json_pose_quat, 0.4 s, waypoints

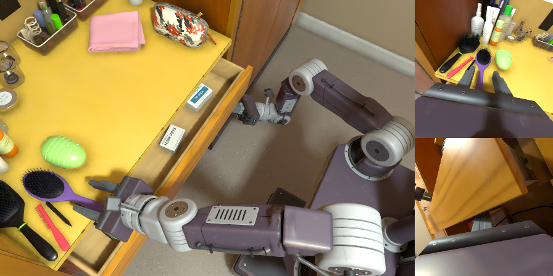R 552 -159 657, 76 56 34, 64 -74 -22, 0. L 605 346 898, 83 11 -54, 14 -99 1, 48. Camera 321 419 1584, 19 -43 -88, -86 -51 7
{"right": {"position": [0.552, -0.159, 0.657], "rotation": [0.346, -0.565, -0.113, -0.741], "gripper": 0.000}, "left": {"position": [0.605, 0.346, 0.898], "rotation": [0.030, -0.875, -0.063, -0.478], "gripper": 0.048}}

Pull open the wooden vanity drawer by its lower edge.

{"right": {"position": [0.480, -0.155, 0.657], "rotation": [0.351, -0.566, -0.115, -0.737]}, "left": {"position": [0.604, 0.347, 0.898], "rotation": [0.030, -0.875, -0.063, -0.479]}}
